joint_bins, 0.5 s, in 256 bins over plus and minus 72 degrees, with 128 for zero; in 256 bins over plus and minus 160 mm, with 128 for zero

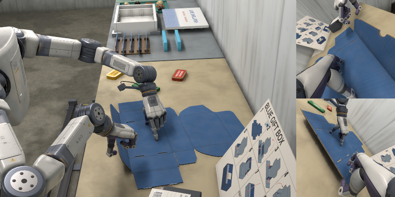R joints 45 62 -60 132 45 -64 40, 445 -171 70, 3 2 -100, 88 48 4, 29, tips 16 16 107, 16 78 108, 6 44 74, -10 40 66, -21 39 59. L joints 67 28 -80 81 91 -54 -36, 570 25 11, 1 0 -100, -17 99 0, 74, tips 16 14 123, 15 -107 123, 6 -44 74, -10 -40 66, -21 -39 60. Torso joints 651. Base. Camera 419 -1236 843, 10 87 -48, 99 -13 -4

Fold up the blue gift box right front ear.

116 128 127 126 107 139 137 77 128 128 128 128 128 128 128 128 128 128 128 128 128 128 128 128 128 128 128 128 128 128 157 126 129 128 128 127 127 128 128 128 128 128 128 128 128 128 128 128 128 128
